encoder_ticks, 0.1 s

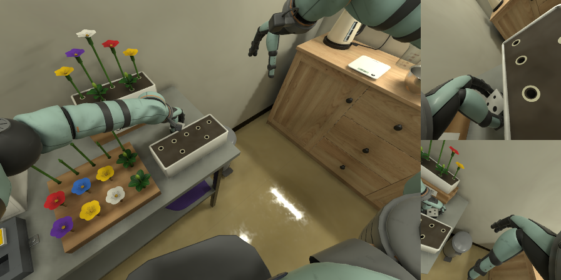R joints 84 88 -51 119 -128 95 -155, 487 -278 326, 0 0 -100, 100 0 0, 81, tips 13 -10 103, 18 89 104, 3 90 105. L joints 90 21 -95 64 77 -41 53, 596 -61 32, 0 0 -100, -81 59 0, 53, tips 13 -7 105, 18 -72 105, 4 -72 105. Torso joints 237. Base. Camera 138 -26 552, 56 -21 -80, -30 -95 4
3004,3054,1470,3401,594,3130,286,81,13,-10,103,18,89,104,3,90,105,3067,2285,973,2781,2929,1579,2656,53,13,-7,105,18,-72,105,4,-72,105,237,0,0,2048

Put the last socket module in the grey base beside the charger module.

3004,3054,1470,3401,594,3130,286,81,13,-10,103,18,89,104,3,90,105,3067,2286,972,2782,2929,1579,2656,44,13,-11,105,18,-68,105,4,-70,105,237,0,0,2048
